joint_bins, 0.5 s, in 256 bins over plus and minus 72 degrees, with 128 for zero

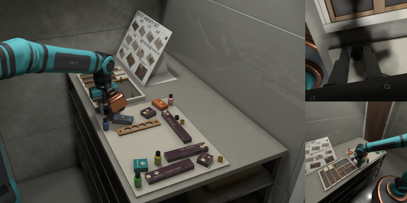R joints -43 -3 118 0 65 123, 450 358 22, 0 0 -100, 99 17 0, 25. Camera 311 -718 744, 26 81 -53, 95 -31 1

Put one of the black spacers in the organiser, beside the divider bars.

128 127 126 128 131 128 0
